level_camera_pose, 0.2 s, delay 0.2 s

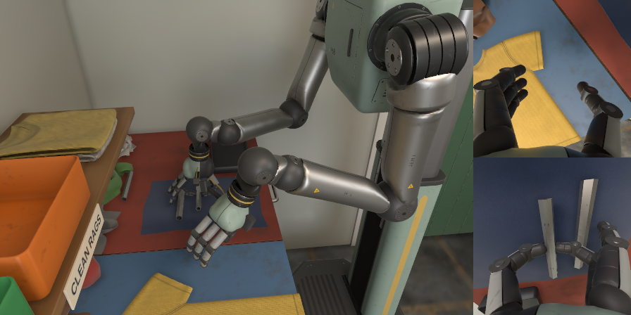R -139 689 851, -11 99 0, -99 -11 -8, 11, tips 0 -17 129, 23 78 145, 0 12 130, -23 88 140. L -68 597 559, -42 91 -3, 58 29 76, 84, tips 0 52 145, 23 -50 147, 0 -50 147, -23 -50 147. Base. Camera 1511, -1 54 84, 100 3 0
R465672463489599500401489492011t500500500i500500500m500500500r500500500 L483649390458591497558529576084t500500500i500500500m500500500r500500500 B500500500

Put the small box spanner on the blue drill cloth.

R465674461489599499401489493000t500504498m500493497r500501500 L483649390458591497558529576085
